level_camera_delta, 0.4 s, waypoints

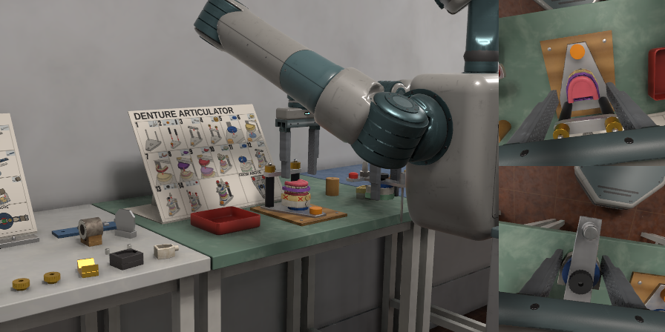R 359 348 1592, 1 100 -1, -78 0 -62, 65. L 130 288 1573, 0 100 0, -78 -1 -62, 82. Base. Camera 1220, 0 17 99, 100 -1 0

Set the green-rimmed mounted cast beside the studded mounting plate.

R500538499501501500490 L502502501501501500500 B500500500
